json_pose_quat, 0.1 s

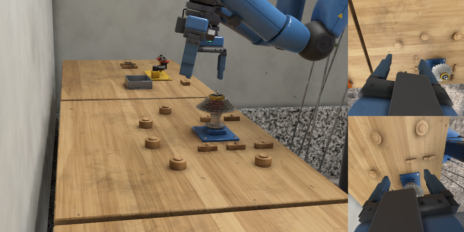R 414 -124 153, 4 2 -100, -100 0 -4, 94. L 557 200 234, 19 -1 -98, -26 -97 -4, 75. Base. Camera 835 1271 430, -22 -94 -27, -97 22 3
{"right": {"position": [0.414, -0.124, 0.153], "rotation": [0.020, -0.707, 0.707, -0.006], "gripper": 0.094}, "left": {"position": [0.557, 0.200, 0.234], "rotation": [0.009, -0.987, 0.131, -0.093], "gripper": 0.075}, "base": [0.000, 0.000, 0.000]}

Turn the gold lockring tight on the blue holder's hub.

{"right": {"position": [0.414, -0.152, 0.142], "rotation": [0.006, -0.757, 0.653, -0.004]}, "left": {"position": [0.557, 0.201, 0.234]}}
